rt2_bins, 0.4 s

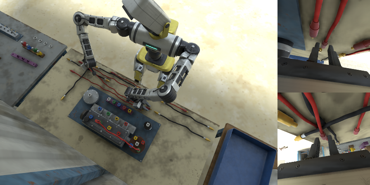R 251 -500 36, -19 -63 -76, 96 -28 0, 23. L 361 109 23, -2 66 -75, -100 -3 0, 25. Base. Camera 716 200 1176, -35 -16 -92, -43 90 1

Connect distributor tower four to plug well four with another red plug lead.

0 129 128 123 127 128 127 201 128 128 121 127 128 129 197 128 128 128
